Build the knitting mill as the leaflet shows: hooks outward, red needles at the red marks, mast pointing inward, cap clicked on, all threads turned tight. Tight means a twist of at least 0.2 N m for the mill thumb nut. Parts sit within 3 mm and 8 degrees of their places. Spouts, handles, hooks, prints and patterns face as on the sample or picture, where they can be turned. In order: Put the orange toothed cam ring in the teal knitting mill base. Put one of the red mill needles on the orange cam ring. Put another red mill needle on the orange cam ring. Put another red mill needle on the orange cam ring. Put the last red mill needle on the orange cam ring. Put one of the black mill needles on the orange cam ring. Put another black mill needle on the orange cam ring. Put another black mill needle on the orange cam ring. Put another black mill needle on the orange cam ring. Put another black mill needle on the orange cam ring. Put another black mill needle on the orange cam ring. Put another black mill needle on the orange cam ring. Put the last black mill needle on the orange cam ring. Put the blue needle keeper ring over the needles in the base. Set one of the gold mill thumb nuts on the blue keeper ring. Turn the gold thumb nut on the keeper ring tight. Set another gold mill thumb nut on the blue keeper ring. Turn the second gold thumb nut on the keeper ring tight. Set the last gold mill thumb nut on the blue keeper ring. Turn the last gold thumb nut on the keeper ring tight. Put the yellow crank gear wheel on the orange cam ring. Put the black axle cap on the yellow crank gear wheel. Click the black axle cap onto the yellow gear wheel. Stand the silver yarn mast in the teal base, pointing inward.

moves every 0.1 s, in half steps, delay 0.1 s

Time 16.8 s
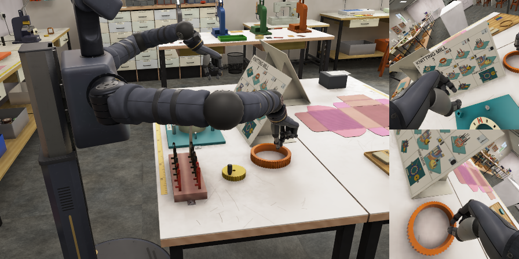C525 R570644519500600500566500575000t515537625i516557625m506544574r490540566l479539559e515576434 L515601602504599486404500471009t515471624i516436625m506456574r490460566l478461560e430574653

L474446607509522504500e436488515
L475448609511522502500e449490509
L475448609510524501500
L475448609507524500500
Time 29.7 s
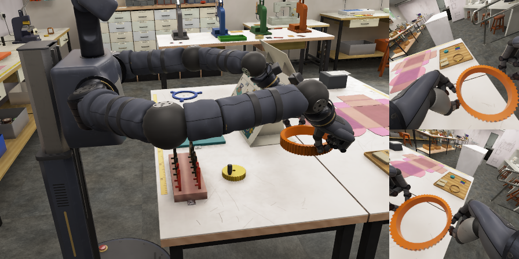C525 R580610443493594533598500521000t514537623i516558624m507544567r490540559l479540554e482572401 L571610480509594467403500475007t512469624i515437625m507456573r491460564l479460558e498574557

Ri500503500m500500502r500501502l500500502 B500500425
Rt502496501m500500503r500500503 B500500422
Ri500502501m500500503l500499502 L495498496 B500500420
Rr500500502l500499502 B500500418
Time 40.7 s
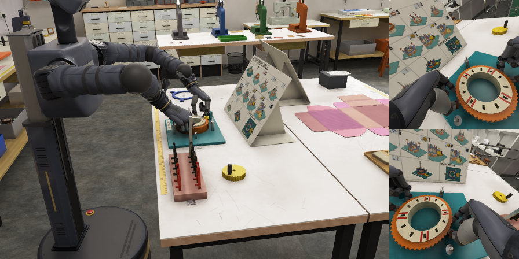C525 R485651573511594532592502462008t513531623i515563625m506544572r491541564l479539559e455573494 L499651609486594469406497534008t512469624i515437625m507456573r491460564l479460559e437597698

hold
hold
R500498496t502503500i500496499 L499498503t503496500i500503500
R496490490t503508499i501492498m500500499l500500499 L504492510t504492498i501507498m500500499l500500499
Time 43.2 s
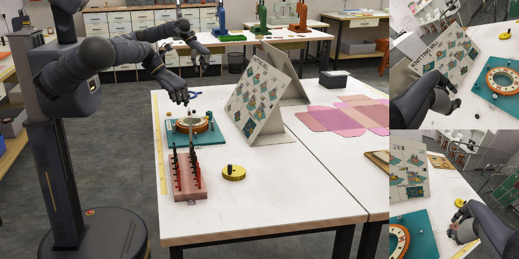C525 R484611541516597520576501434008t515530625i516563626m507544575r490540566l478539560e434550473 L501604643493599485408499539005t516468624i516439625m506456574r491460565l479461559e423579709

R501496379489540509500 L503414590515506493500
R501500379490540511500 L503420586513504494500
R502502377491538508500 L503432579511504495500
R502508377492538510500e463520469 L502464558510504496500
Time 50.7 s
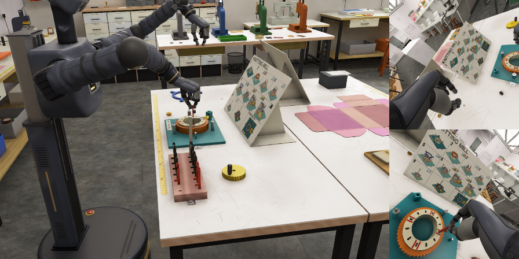C525 R493628579509600500599491505000t515540624i516554625m507545565r490541558l478541552e454556501 L502581672500600500410500544005t516468624i516439625m506456574r491460565l479461559e419573711

R500528500
R499526498e505510504
R499518498e503504501
hold
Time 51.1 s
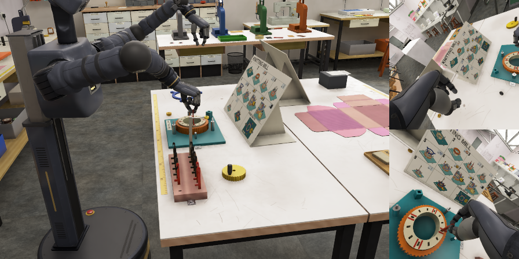C525 R493633579509600500599491505000t515540624i516554625m507545565r490541558l478541552e455559502 L502581672500600500410500544005t516468624i516439625m506456574r491460565l479461559e419573711

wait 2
Rt500505499i501494498r500501500
Rt500502500i500498500
Rt500499500i500501500r500499500
R500500500t500498500i500502500r500499500
Rt500497499i499503499
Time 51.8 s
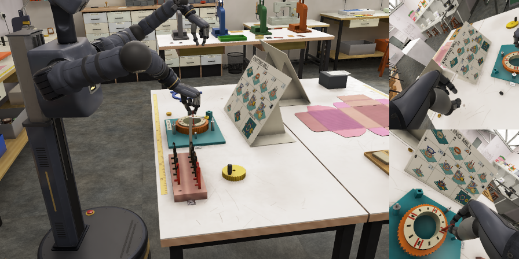C525 R493634579509600500599491505000t515539624i516556626m507545565r490541558l478541552e455559502 L502581672500600500410500544005t516468624i516439625m506456574r491460565l479461559e419573711

Rt500496500i499504500
Rm500500502r500500501l500500501
Rt500497500m500498504r500500502l500500503
Ri500502500m500500503r500501504
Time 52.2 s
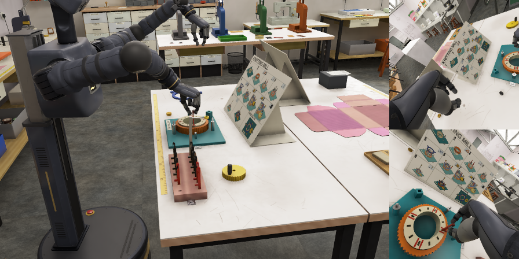C525 R493634579509600500599491505002t515535624i516559625m507545566r490541558l478541553e455559502 L502581672500600500410500544005t516468624i516439625m506456574r491460565l479461559e419573711

Rm500500502r500500504l500500503
R500496500m500500502r500500504l501498503
R500484500m500500502r500500502l501498503
R501466497m500500502r500500502l501499503
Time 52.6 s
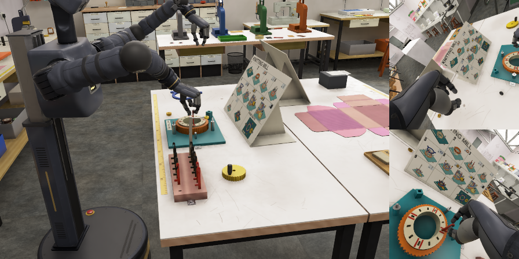C525 R493633579509600500599491505004t515533624i516561625m507544569r490541563l478540557e455559502 L502581672500600500410500544005t516468624i516439625m506456574r491460565l479461559e419573711

R499438484500506500500m499500502r500500502
R501416464500514500500m499500502e471450473
R503418434500526500500m500500502r500499501e462450460
R505432404499538503500t500499500m500500502e459464448
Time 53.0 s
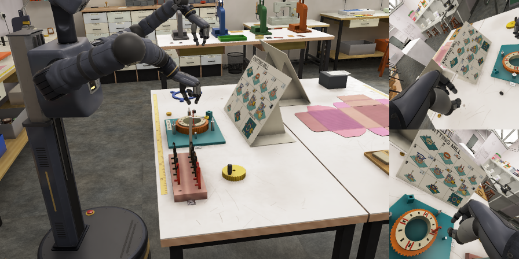C525 R493619574509600500600491498004t515534624i516561625m506544572r490541566l479539560e451552498 L502581672500600500410500544005t516468624i516439625m506456574r491460565l479461559e419573711

R508452386499546503500m500500502e460480440
R508468379501550502500e461488442
R508482376501552502500e462496444
R507488374499552503500e464502447
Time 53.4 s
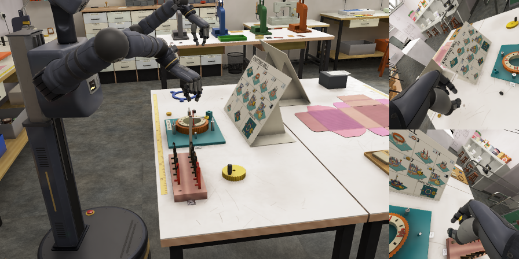C525 R495609549507600498593492464005t515533624i516561625m506544574r490540566l479539560e442547486 L502581672500600500410500544005t516468624i516439625m506456574r491460565l479461559e419573711

R507492374499552503500e466508451
R509498373499552503500e468512454
R509502373501552502500e469514458
R509504373500552500500e471516462
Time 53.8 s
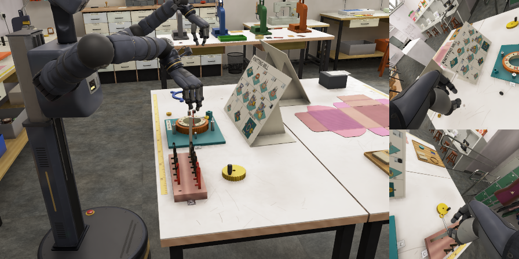C525 R496608522504600496572494431005t515533624i516561625m506544574r490540566l479539560e434548474 L502581672500600500410500544005t516468624i516439625m506456574r491460565l479461559e419573711

R510508375500552500500e473518465
R508514376501552502500e478520469
R507522377501552502500e483524473
R506534380500550500500e488528477
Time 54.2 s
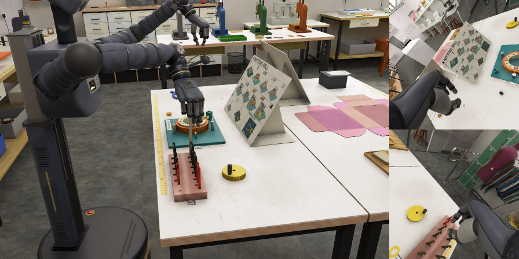C525 R498610494502600497540496408005t515533624i516561625m506544574r490540566l479539560e428552466 L502581672500600500410500544005t516468624i516439625m506456574r491460565l479461559e419573711

R508552390500544500500e496532483
R507568403500538500500e502532489
R506582435500528500500
R503586467500514500500
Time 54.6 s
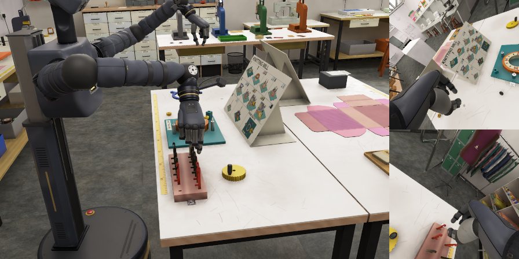C525 R499623471501600497509497400005t515533624i516561625m506544574r490540566l479539560e426559462 L502581672500600500410500544005t516468624i516439625m506456574r491460565l479461559e419573711

R501568490
R499542498t500503500i500496500
R499518503499500498500t500504500i500495500
Ri500495500
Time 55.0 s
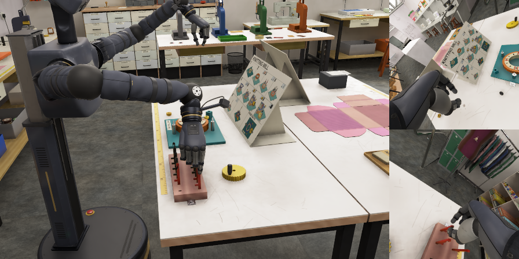C525 R500636469500600497505497400003t515534624i516559626m506544574r490540566l479539560e429565461 L502581672500600500410500544005t516468624i516439625m506456574r491460565l479461559e419573711

R500500500t501503500i501495500
Rt501503501i501495500
R500500500t500503501i500495500
Rt500501500i500498499
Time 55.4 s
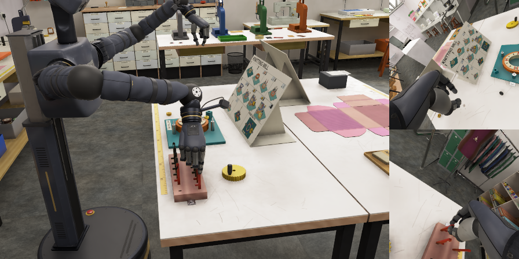C525 R500636469501600497505497400000t515537625i516554626m506544574r490540566l479539560e429566461 L502581672500600500410500544005t516468624i516439625m506456574r491460565l479461559e419573711

Rt500505498i501494498m500500499r500500499l500500499
Rt501508496i501494497m500500497r500500497l500500497
Rt501511496
Rt501512497i501493498m500500497r500500497l501500497
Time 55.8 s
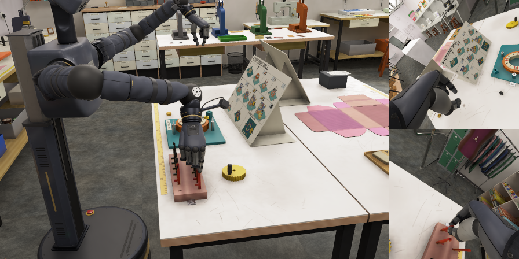C525 R500636469501600497505497400000t515536625i517550625m506544572r490540564l479539558e429566461 L502581672500600500410500544005t516468624i516439625m506456574r491460565l479461559e419573711

Rm500500497r500500497
Ri501494498m500500497l501501498
R500496500m500500497r500500497l500500498
R500482500
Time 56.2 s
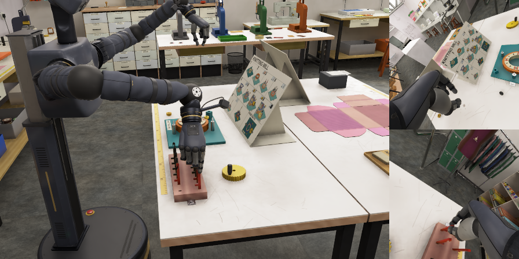C525 R500636469501600497505497400000t515538625i517552626m506544568r490540561l479540555e429566461 L502581672500600500410500544005t516468624i516439625m506456574r491460565l479461559e419573711

R500462500t502510497i502491497m500500497r500501498l500501498
R501428502500498500500e489468502
R508398505500494500500
R531390516500478500500m500501499r500501499l500501499
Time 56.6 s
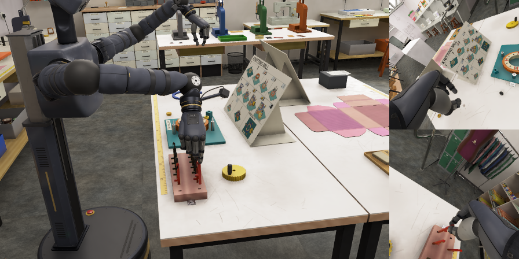C525 R500625469501600497507497400000t515538625i517552626m506544565r490541558l479541553e427562461 L502581672500600500410500544005t516468624i516439625m506456574r491460565l479461559e419573711

R552406529498460501500
R558444546498446501500
R553480561497436499500e508488512
R537498576499432498500e499492503
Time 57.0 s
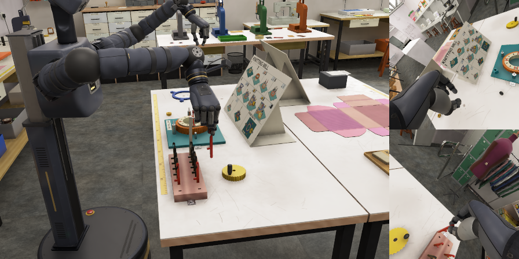C525 R511608477501600496538496408000t515538625i517552626m506545564r490542558l478542552e428556464 L502581672500600500410500544005t516468624i516439625m506456574r491460565l479461559e419573711

R518500588499430498500e495498496
R504500592499430498500e490500492
R499502595501430497500
R496500598502432499500
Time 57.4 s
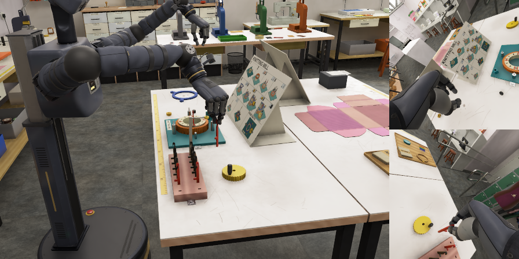C525 R515608496504600496579495439000t515538625i517552626m506545564r490542558l478542552e428554465 L502581672500600500410500544005t516468624i516439625m506456574r491460565l479461559e419573711

R494502599500432500500
R491502601502432499500t503511497r499501500e504502502
R489502602502430499500e508502505
R489500602502430499500e513504509
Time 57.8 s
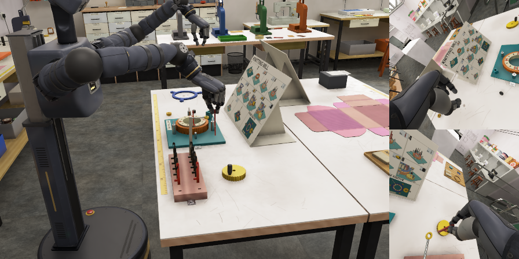C525 R513608518506600499599494486000t515538625i517552626m506545564r490542558l478542552e428555465 L502581672500600500410500544005t516468624i516439625m506456574r491460565l479461559e419573711

R488502603502432499500e519506514
R488500603502432499500e524506518
R486500604502430499500
R486502604503430501500
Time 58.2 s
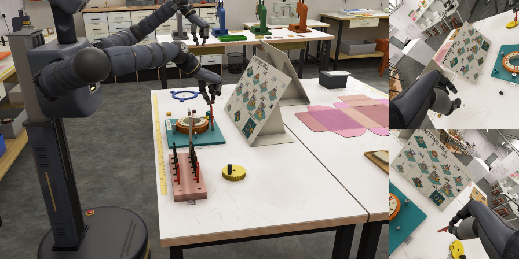C525 R511608540506600502592493538000t516539625i517553626m506545564r490542558l478542552e432556468 L502581672500600500410500544005t516468624i516439625m506456574r491460565l479461559e419573711

R486502604503432501500
R488502603502432499500
R488502603502430499500e551528553
R488504603503430501500
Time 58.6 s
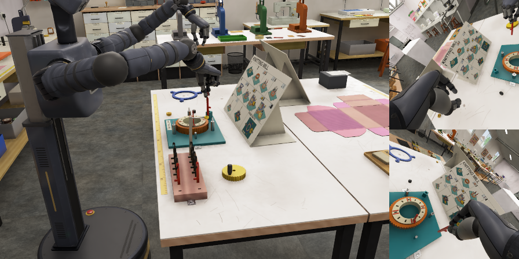C525 R508608563505600505561493579000t516539625i517553626m506545564r490542558l478542552e442561476 L502581672500600500410500544005t516468624i516439625m506456574r491460565l479461559e419573711

R486506604502430499500
R486518604502430499500
R489530597502434499500
R491554572502452499500e535546577
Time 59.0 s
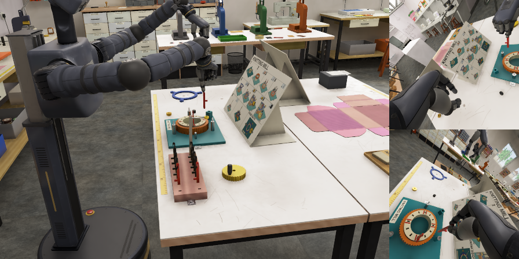C525 R505611586501600508514492599000t516539625i517553626m506545564r490542558l478542552e454570493 L502581672500600500410500544005t516468624i516439625m506456574r491460565l479461559e419573711

R494568542502472499500e518540543
R498558515500488500500
R499538503500496500500
R499520498
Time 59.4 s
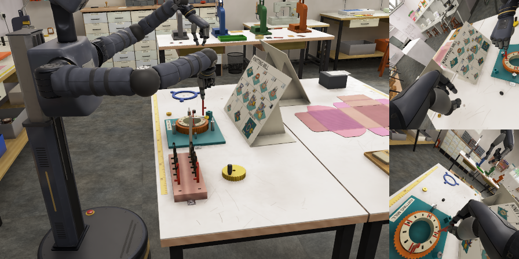C525 R504623594499600508495491600000t516539625i517553626m506545564r490542558l478542552e459579505 L502581672500600500410500544005t516468624i516439625m506456574r491460565l479461559e419573711

hold
hold
hold
hold
hold
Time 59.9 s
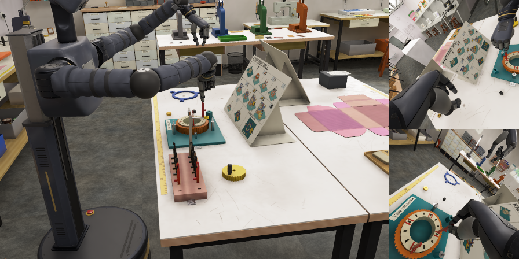C525 R504625594499600509495491599000t516539625i517553626m506545564r490542558l478542552e459580505 L502581672500600500410500544005t516468624i516439625m506456574r491460565l479461559e419573711

R501506497496502498500
R500510496493506497500
R499512498
R499512498
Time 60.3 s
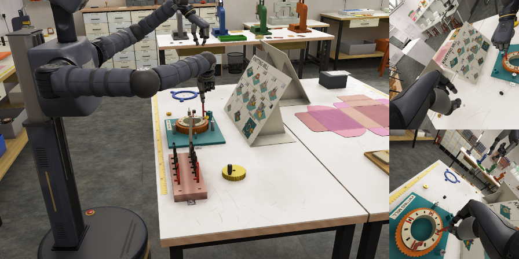C525 R504626594501600506497494600000t516539625i517553626m506545564r490542558l478542552e459580504 L502581672500600500410500544005t516468624i516439625m506456574r491460565l479461559e419573711

R499510498
hold
hold
hold
R500512500
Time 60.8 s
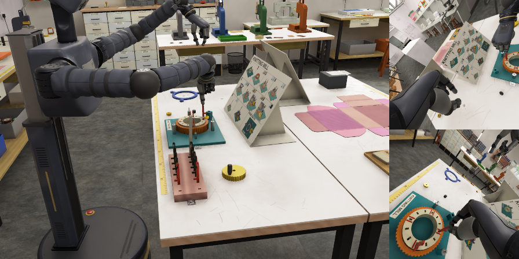C525 R504628593501600506497494600000t516539625i517553626m506545564r490542558l478542552e459580504 L502581672500600500410500544005t516468624i516439625m506456574r491460565l479461559e419573711

R500524500
R500530500
R500526500
R500516500
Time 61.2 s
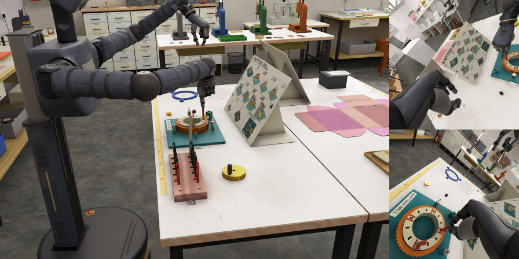C525 R504632594501600506497494600000t516539625i517553626m506545564r490542558l478542552e459583504 L502581672500600500410500544005t516468624i516439625m506456574r491460565l479461559e419573711

hold
hold
Rt502508498i501493498
Rt501503499i500498499
Rt500499500i500501500
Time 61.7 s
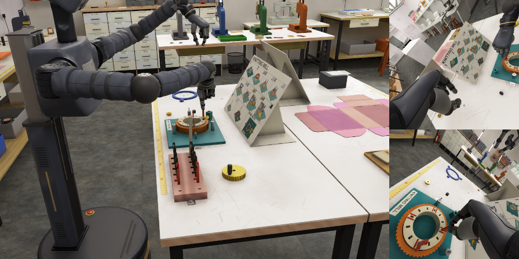C525 R504634594501600506497494600000t516539625i518553626m506545564r490542558l478542552e459584504 L502581672500600500410500544005t516468624i516439625m506456574r491460565l479461559e419573711

Rt500498500i500502500
Rt500498499i499505500
Rt500497499i499507500
Rt500495499i498515500m500499504r500498503l500499502
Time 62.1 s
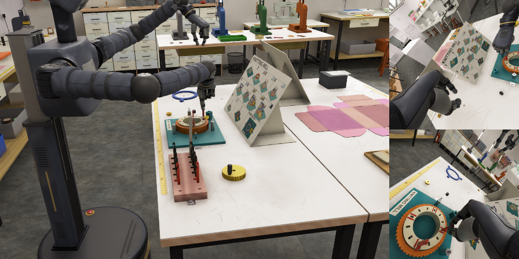C525 R504634594501600506497494600000t515535625i517553626m506545564r490542558l478542552e459584504 L502581672500600500410500544005t516468624i516439625m506456574r491460565l479461559e419573711

Rt500497500i499509499m500499507r500498504l501497503
Rt500499500i499503499m500498505r500499503l500499503
Rt500501500m500500502r500500502l500500502
Rm500500502r500500502l500500502
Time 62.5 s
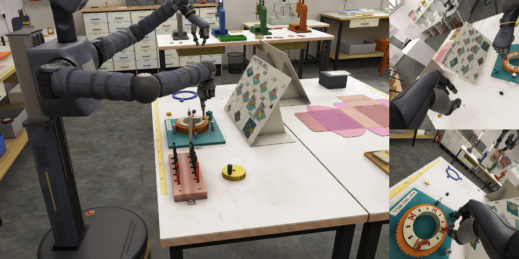C525 R504634594501600506497494600006t515532624i516562625m506543570r490540561l478540555e459584504 L502581672500600500410500544005t516468624i516439625m506456574r491460565l479461559e419573711

hold
R500496500m500500502r500500502l500500502
R500484500m500500502r500500502l501500502
R497468495m500500502r500500502
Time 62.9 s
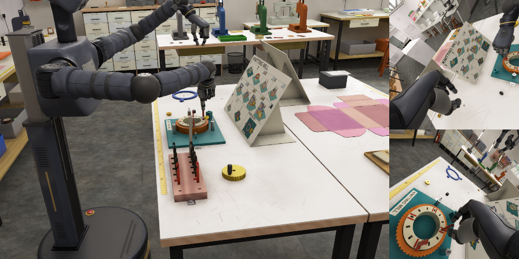C525 R504633594501600506497494600005t515532624i516562625m506543572r490540564l478540558e459584504 L502581672500600500410500544005t516468624i516439625m506456574r491460565l479461559e419573711

R489448471r500500502l501500501e491464470
R479436445l500500501
R467448414
R457468392
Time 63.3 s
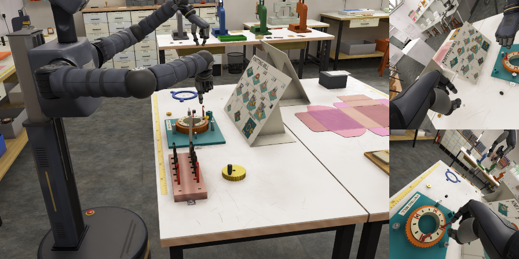C525 R501622586501600506497494600005t515532624i516562625m506543574r490540566l479539559e457578498 L502581672500600500410500544005t516468624i516439625m506456574r491460565l479461559e419573711

R453488383501498502500e442498395
R453496383e437500402
R457500380e432510408
R460502378e423510414
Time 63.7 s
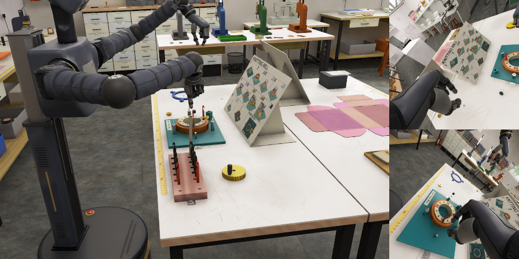C525 R491619560501600507497494600005t515532624i516562625m506543574r490540566l478539559e445577476 L503581672500600500410500544005t516468624i516439625m506456574r491460565l479461559e419573711

R466504377501498502500e424514425
R472500375e423510435
R479500374e428504446
R484502375
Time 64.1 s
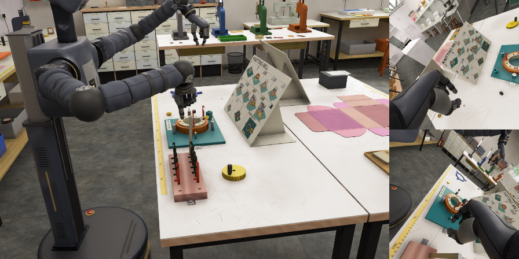C525 R484619533501600507496493600005t515532624i516562625m506543574r490540566l478539559e429579459 L502581672500600500410500544005t516468624i516439625m506456574r491460565l479461559e419573711

R493500374501498502500
R499502372
R502504373
R505508374e472498489
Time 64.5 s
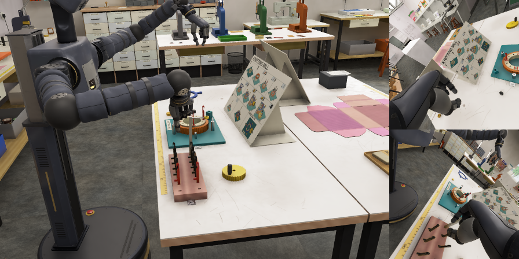C525 R482619506500600508495492600005t515532624i516562625m506543574r490540566l478539559e415581451 L502581672500600500410500544005t516468624i516439625m506456574r491460565l479461559e419573711

R504516376e481498493
R504530384501500502500e491504496
R503554412
R504570447
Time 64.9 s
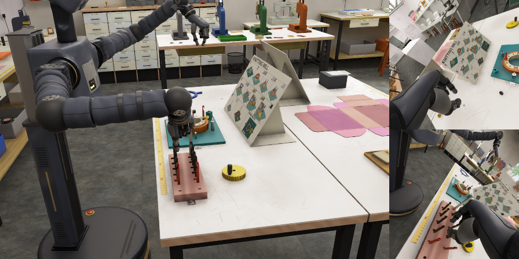C525 R483624480500600510496490599005t515532624i516562625m506543574r490540566l478539559e411582449 L502581672500600500410500544005t516468624i516439625m506456574r491460565l479461559e418573711

R502562477
R501542494t500504500i500497500
R500520500t500505500
Ri500496500
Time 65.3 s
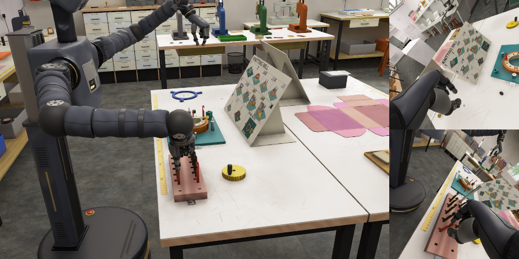C525 R483636475499600509495491599002t515534624i516560625m506543574r490540566l478539559e411585449 L502581672500600500410500544005t516468624i516439625m506456574r491460565l479461559e419573711

R500500500t500504500i500496500
Rt500504500i501496500
Rt500504500i501496500
Ri500497500
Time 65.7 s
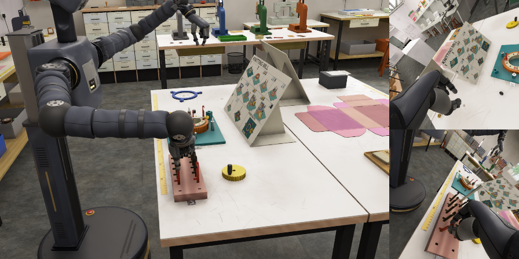C525 R483636475499600509495491599000t515539625i516556626m506543574r490540566l478539559e411585449 L502581672500600500410500544005t516468624i516439625m506456574r491460565l479461559e419573711

Rt500504499i500496499r500500499
Rt501507497i501493497m500500497r500500497l501500497
hold
Rt500508497i501492497m500500497r500500497
